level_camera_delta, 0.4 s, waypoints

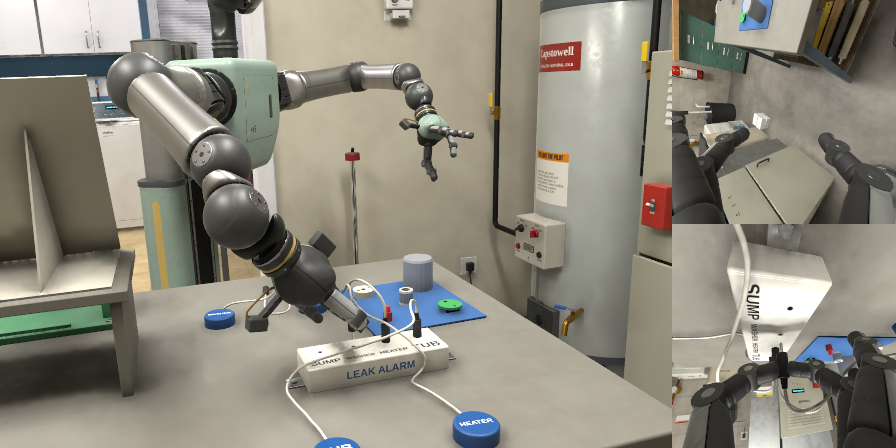R 10 318 764, 57 74 36, -51 -2 86, 6, tips 0 -14 129, 23 78 145, 0 10 131, -23 83 143. L 265 211 1514, 16 71 -68, -39 68 62, 80, tips 0 50 145, 23 -103 129, 0 -48 146, -23 -103 129. Base. Camera 391, -1 23 97, 100 4 0

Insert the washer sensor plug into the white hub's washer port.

R500516502500500500494t500513492i500499500m500480487r500497501 L500500500500501499501t500500500i500500500m500500500r500500500 B500500500
